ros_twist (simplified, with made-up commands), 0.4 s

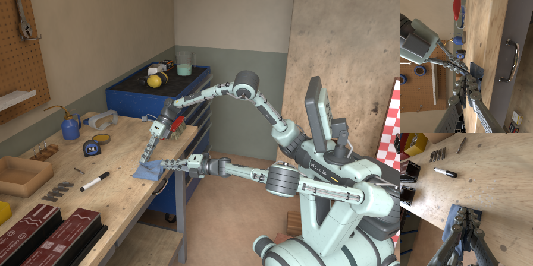R 621 -477 197, 60 14 -79, -57 -61 -55, 2. L 559 -404 193, 69 -71 -14, -29 -10 -95, 2. Camera 979 731 926, -40 -80 -44, -89 45 0

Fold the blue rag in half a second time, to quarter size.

right_twist: {linear: {x: -0.005, y: -0.003, z: -0.009}, angular: {x: 0.05, y: -0.05, z: -0.02}}
right_gripper: {position: 0.005}
left_twist: {linear: {x: -0.005, y: 0.002, z: -0.008}, angular: {x: 0.12, y: -0.11, z: -0.02}}
left_gripper: {position: 0.000}
